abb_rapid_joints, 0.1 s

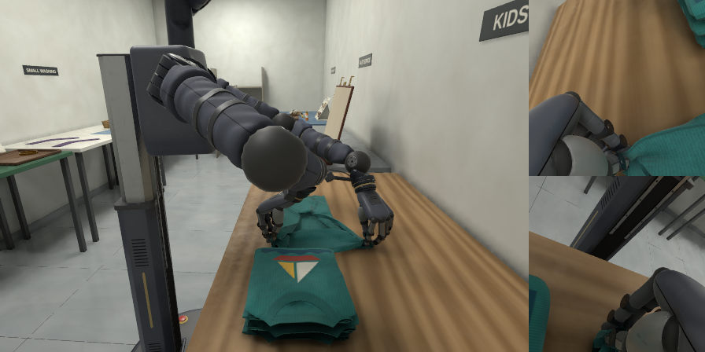R joints 59 57 -94 119 98 -71 -93, 267 -184 45, 0 0 -100, -85 52 0, 0, tips 12 43 124, 21 50 125, 4 55 127, -13 48 122, -28 49 109. L joints 63 -10 -87 45 86 -44 -34, 538 -199 22, 0 0 -100, -17 99 0, 0, tips 14 -43 124, 22 -51 126, 2 -49 125, -13 -47 122, -28 -49 109. Torso joints 742. Base. Camera 181 -907 443, 9 95 -29, 99 -10 -2
T_ROB_R: MoveAbsJ [58.6,57.0,-93.8,119.4,98.2,-71.3,-93.3], vmax, fine, tool0;
T_ROB_R: g_MoveTo 0.0;
T_ROB_R: Set_thumb [12.4,43.0,124.0];
T_ROB_R: Set_index [21.5,50.0,125.3];
T_ROB_R: Set_middle [4.0,54.6,126.5];
T_ROB_R: Set_ring [-13.0,47.5,122.0];
T_ROB_R: Set_little [-27.7,49.2,109.5];
T_ROB_L: MoveAbsJ [62.9,-10.1,-87.3,44.6,85.7,-43.7,-33.7], vmax, fine, tool0;
T_ROB_L: g_MoveTo 0.0;
T_ROB_L: Set_thumb [13.7,-43.0,124.2];
T_ROB_L: Set_index [22.3,-51.0,125.9];
T_ROB_L: Set_middle [1.7,-49.4,124.9];
T_ROB_L: Set_ring [-12.7,-47.4,121.9];
T_ROB_L: Set_little [-28.0,-49.1,109.3];
Set_torso [742.3];
Set_base [0.0,0.0,0.0];

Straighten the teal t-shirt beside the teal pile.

T_ROB_R: MoveAbsJ [58.8,56.2,-93.0,115.5,99.9,-72.6,-96.5], vmax, fine, tool0;
T_ROB_R: Set_thumb [20.0,79.0,103.5];
T_ROB_R: Set_index [19.1,29.5,114.7];
T_ROB_R: Set_middle [4.9,40.3,119.3];
T_ROB_R: Set_ring [-13.0,47.4,122.0];
T_ROB_R: Set_little [-27.6,49.2,109.5];
T_ROB_L: MoveAbsJ [62.9,-10.1,-87.2,44.6,85.7,-43.7,-33.8], vmax, fine, tool0;
T_ROB_L: Set_thumb [20.5,-79.9,103.0];
T_ROB_L: Set_index [18.7,-26.8,113.7];
T_ROB_L: Set_middle [4.6,-39.5,119.3];
T_ROB_L: Set_little [-27.9,-49.6,109.3];
